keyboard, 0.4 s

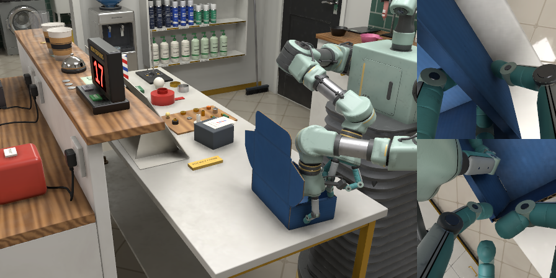R 347 660 1065, -32 88 -35, 64 47 60, 9, tips 0 0 146, 16 9 108, -16 10 108. L 269 723 1034, -1 100 0, 36 0 -93, 4, tips 0 13 143, 6 -6 141, -5 -6 140. Base. Camera 1531, 0 42 91, 100 0 0

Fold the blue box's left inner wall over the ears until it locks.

R> r11 s1
